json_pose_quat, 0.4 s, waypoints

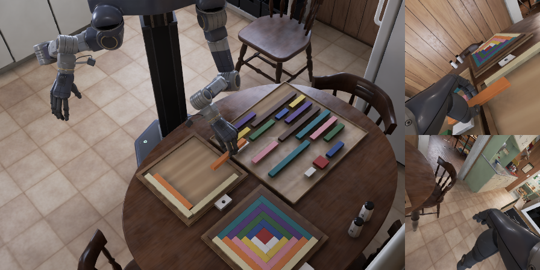R 332 -401 264, 0 0 -100, 88 -48 0, 96, tips 15 -12 123, 21 106 124, 4 106 125, -13 107 122, -28 104 102. L 542 162 69, 22 14 -97, -83 -50 -26, 18, tips 15 -30 124, 24 -64 125, 7 -63 125, -10 -42 56, -22 -42 51. Base. Camera 1575 -97 1434, -64 10 -76, 21 98 -5
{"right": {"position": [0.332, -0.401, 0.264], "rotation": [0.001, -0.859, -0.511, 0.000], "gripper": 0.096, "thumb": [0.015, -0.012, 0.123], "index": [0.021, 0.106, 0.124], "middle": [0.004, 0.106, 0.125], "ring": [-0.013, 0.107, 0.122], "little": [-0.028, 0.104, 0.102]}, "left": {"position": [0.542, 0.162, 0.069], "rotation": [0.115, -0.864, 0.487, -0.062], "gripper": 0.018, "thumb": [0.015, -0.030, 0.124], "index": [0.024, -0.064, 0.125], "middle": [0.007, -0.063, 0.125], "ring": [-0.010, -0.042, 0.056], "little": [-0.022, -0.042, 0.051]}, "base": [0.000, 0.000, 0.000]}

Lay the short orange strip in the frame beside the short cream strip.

{"right": {"position": [0.332, -0.401, 0.263]}, "left": {"position": [0.626, 0.079, 0.068], "rotation": [0.148, -0.858, 0.485, -0.082], "gripper": 0.004, "thumb": [0.016, -0.047, 0.118], "index": [0.022, -0.055, 0.122], "middle": [0.006, -0.054, 0.121], "ring": [-0.010, -0.043, 0.056], "little": [-0.021, -0.041, 0.052]}}
